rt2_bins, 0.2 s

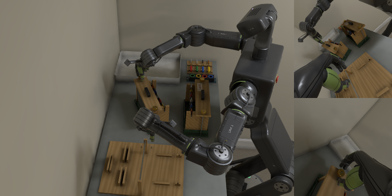R 590 -6 174, 1 0 -100, 63 -77 1, 30, tips 15 24 124, 23 69 125, 7 70 126, -10 40 64, -22 40 58. L 340 408 244, 0 1 -100, -20 98 1, 31, tips 15 -24 124, 23 -70 125, 6 -69 125, -10 -40 66, -21 -39 59. Base. Camera -61 1376 1390, 30 -68 -67, -92 -40 -1

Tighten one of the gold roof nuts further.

0 128 128 128 128 129 186 174 128 128 128 128 128 128 128 128 128 128 128 129 128 128 128 128 128 128 128 128 128 174 128 128 128 128 128 128 128 128 128 128 128 128 128 128 128 128 128 128
